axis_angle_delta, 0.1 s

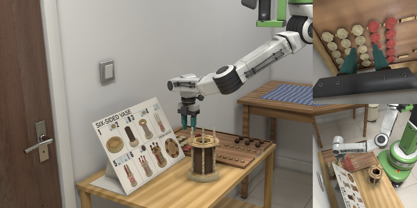R 827 29 88, -1 0 -100, -99 13 1, 38. Base. Camera 30 1780 774, 47 -84 -28, -88 -48 -3

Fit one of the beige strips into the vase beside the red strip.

position: 1.1 -0.7 -2.6; rotation: 0.08 -0.40 0.91 1.5
base: 0.0 0.0 0.0
